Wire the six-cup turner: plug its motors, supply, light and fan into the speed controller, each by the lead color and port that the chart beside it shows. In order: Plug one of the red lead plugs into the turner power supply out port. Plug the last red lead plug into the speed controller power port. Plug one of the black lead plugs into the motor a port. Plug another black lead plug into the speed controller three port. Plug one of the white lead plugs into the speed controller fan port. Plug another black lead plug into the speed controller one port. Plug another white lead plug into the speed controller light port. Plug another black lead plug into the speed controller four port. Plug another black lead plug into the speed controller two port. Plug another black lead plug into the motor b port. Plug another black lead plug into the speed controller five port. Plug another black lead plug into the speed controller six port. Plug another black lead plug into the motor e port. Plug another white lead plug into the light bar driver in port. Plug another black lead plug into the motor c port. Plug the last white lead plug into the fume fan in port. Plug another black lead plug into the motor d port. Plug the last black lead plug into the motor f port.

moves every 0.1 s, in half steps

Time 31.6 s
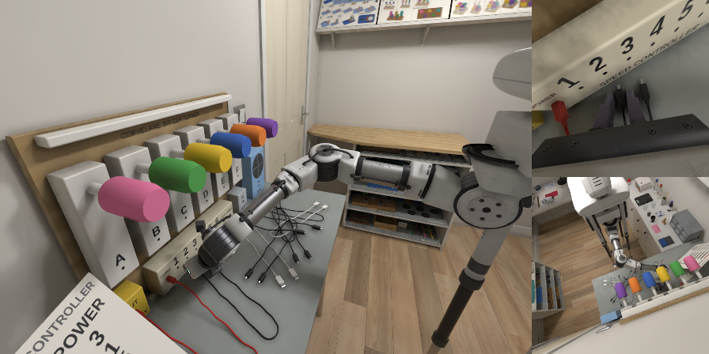C525 R448637382456579543569500572022e542565410

R500500500
R500500500500500500478
hold
hold
hold
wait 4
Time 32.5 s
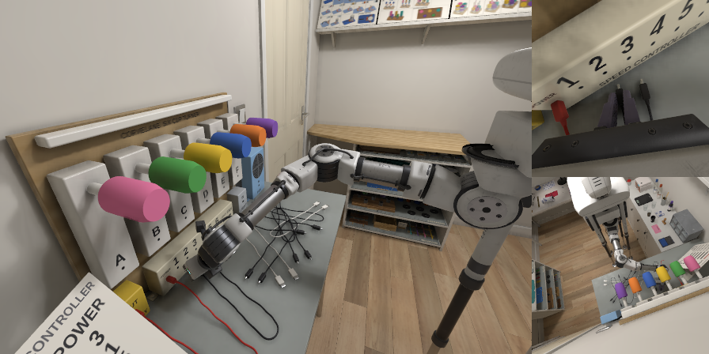C525 R448637382456579543569500572012e542565410

R507488495
R514474487
R521460478
R526452474498500501500
R524448470497498503500e510464509
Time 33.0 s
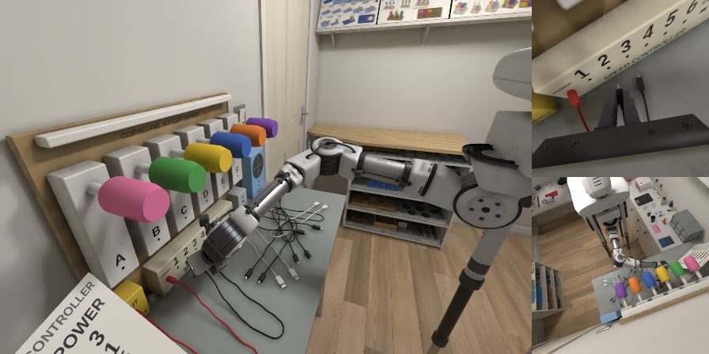C525 R453628377455579542569501573012e543561411

R519452468494496507500
R504456463484494513500
R490462461475490522500
R476466460466486528500
R470470456461482532500e530522546
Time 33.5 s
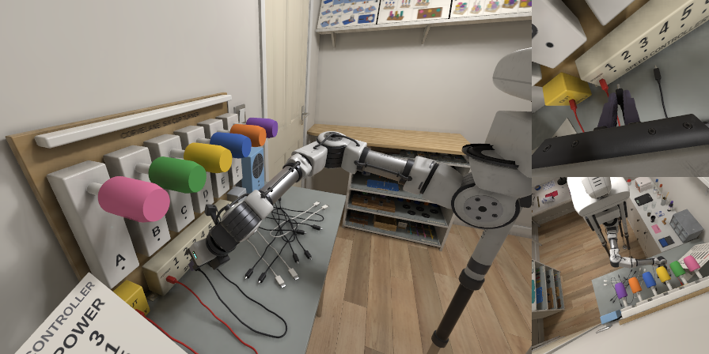C525 R452619368441577525562523575012e548558418

R468472455457482531500e529530542
R466470456457482531500
R466470456456482530500
R466472456455482528500
R466472456455482526500e519566520
